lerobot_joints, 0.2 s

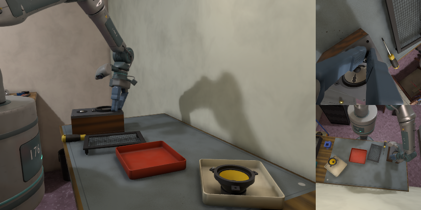R joints -53 59 76 2 62 -86, 378 479 908, -20 -22 -95, -63 -72 30, 7. Torso joints 280. Base. Camera 365 -644 1140, 18 96 -19, 98 -19 -2
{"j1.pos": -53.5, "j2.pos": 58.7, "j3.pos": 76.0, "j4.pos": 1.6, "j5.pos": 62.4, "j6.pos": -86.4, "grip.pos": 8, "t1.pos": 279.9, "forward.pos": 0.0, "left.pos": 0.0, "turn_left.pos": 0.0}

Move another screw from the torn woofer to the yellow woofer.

{"j1.pos": -53.4, "j2.pos": 58.3, "j3.pos": 75.9, "j4.pos": 1.6, "j5.pos": 62.9, "j6.pos": -86.4, "grip.pos": 9, "t1.pos": 280.0, "forward.pos": 0.0, "left.pos": 0.2, "turn_left.pos": 0.0}
